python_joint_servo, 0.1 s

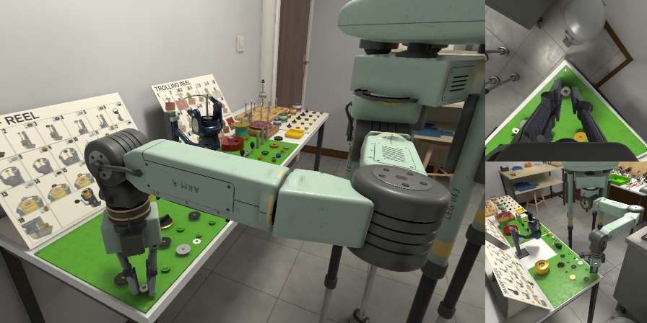R joints -43 94 86 96 85 93 48, 754 -49 25, 0 0 -100, 98 -20 0, 16. Torso joints 604. Base. Camera 791 367 431, -46 -79 -41, -87 50 1
arm.servo_j([-0.752, 1.649, 1.508, 1.681, 1.487, 1.622, 0.836])
arm.gripper.move(0.016)
torso.move(0.604)
base.move(0.000, 0.000, 0.000)

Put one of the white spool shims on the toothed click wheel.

arm.servo_j([-0.750, 1.676, 1.480, 1.673, 1.458, 1.647, 0.838])
arm.gripper.move(0.012)
